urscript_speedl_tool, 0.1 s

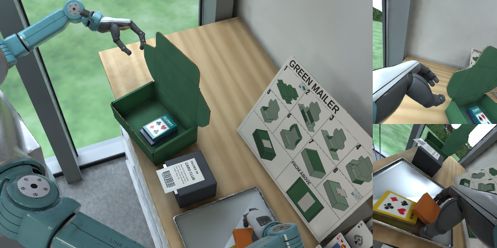R 167 1058 447, -2 100 -4, -18 3 98, 75, tips 15 2 125, 21 92 126, 4 92 126. L -172 938 1044, 52 50 -69, -80 0 -60, 34, tips 15 -22 124, 21 -71 125, 4 -72 125. Base. Camera 1908, 0 79 62, 100 1 0

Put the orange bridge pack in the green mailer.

speedl(in_tool([0.000, 0.000, 0.000, 0.00, 0.00, 0.00]), a=5) # right
rq_move(49) # right
set_thumb([0.000, -0.011, 0.001]) # right
set_index([0.000, 0.000, 0.000]) # right
set_middle([-0.001, -0.016, 0.000]) # right
speedl(in_tool([0.000, 0.000, 0.000, 0.00, 0.00, 0.00]), a=5) # left
rq_move(163) # left
set_thumb([0.000, 0.000, 0.000]) # left
set_index([0.000, 0.000, 0.000]) # left
set_middle([0.000, 0.000, 0.000]) # left
set_base([0.000, 0.000, 0.00])
